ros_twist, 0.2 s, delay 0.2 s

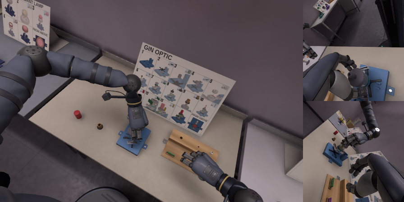R 455 -196 1032, 31 37 -87, 5 91 41, 24, tips 15 27 124, 24 66 126, 6 66 126, -10 40 66, -21 39 60. L 454 67 1001, 0 1 -100, 63 78 0, 53, tips 15 -13 124, 24 -81 126, 6 -80 125, -10 -43 57, -22 -42 51. Camera 216 -89 1647, 53 22 -82, 53 -84 12

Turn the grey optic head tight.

right_twist: {linear: {x: 0.000, y: 0.000, z: 0.000}, angular: {x: 0.00, y: 0.00, z: 0.00}}
right_gripper: {position: 0.023}
right_thumb: {thumb_x: 0.000, thumb_y: 0.000, thumb_z: 0.000}
right_index: {index_x: 0.000, index_y: 0.000, index_z: 0.000}
right_middle: {middle_x: 0.000, middle_y: 0.000, middle_z: 0.000}
right_ring: {ring_x: 0.000, ring_y: 0.000, ring_z: 0.000}
right_little: {little_x: 0.000, little_y: 0.000, little_z: 0.000}
left_twist: {linear: {x: 0.002, y: -0.002, z: -0.003}, angular: {x: 0.00, y: -0.03, z: 1.40}}
left_gripper: {position: 0.056}
left_thumb: {thumb_x: 0.000, thumb_y: 0.000, thumb_z: 0.000}
left_index: {index_x: 0.000, index_y: 0.000, index_z: 0.000}
left_middle: {middle_x: 0.000, middle_y: 0.000, middle_z: 0.000}
left_ring: {ring_x: 0.000, ring_y: 0.012, ring_z: 0.016}
left_little: {little_x: 0.007, little_y: 0.008, little_z: 0.018}
